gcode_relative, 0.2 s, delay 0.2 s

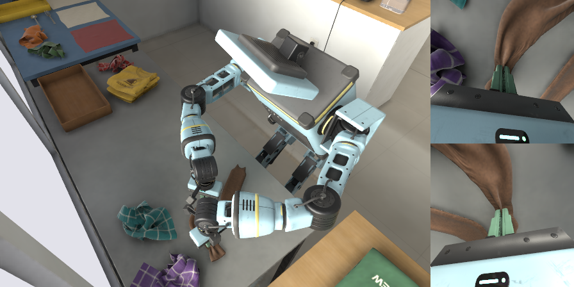R 555 60 14, 1 -1 -100, 58 -82 2, 3. L 637 196 14, 0 0 -100, -100 -1 0, 3. Base. Camera 839 501 954, -39 -52 -76, -80 60 0

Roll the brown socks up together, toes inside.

T1 G91 G1 X-0.2 Y-1.0 Z13.2 A0.0 B0.0 C0.0 S4.6
T2 G91 G1 X0.3 Y0.3 Z12.8 A-0.5 B0.3 C0.0 S4.4
